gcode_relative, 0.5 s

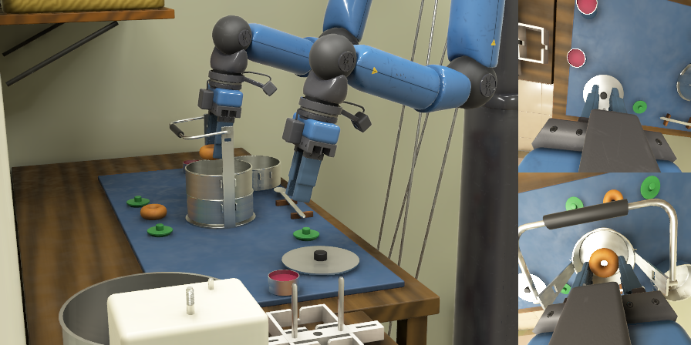R 510 -10 153, 16 -1 -99, 1 -100 2, 48. L 455 304 145, 26 0 -97, -1 -100 0, 22. Base. Camera 905 1519 523, -29 -92 -26, -95 30 -1

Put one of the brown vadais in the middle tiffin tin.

T1 G91 G1 X20.0 Y4.8 Z-9.6 A0.2 B-0.5 C-0.5 S46.7
